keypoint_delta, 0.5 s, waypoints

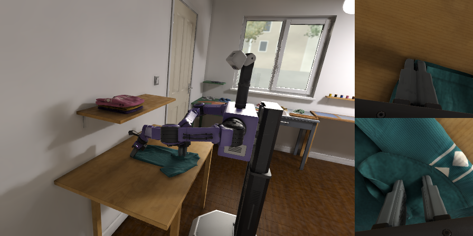R 79 618 1169, 0 100 1, 80 -1 60, 26. L -248 618 1134, -48 86 16, 31 0 95, 4. Base. Camera 638, 2 29 96, 100 -7 0

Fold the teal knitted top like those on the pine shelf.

R480499447499500498499501498 L500502500499500496502500505 B500500500
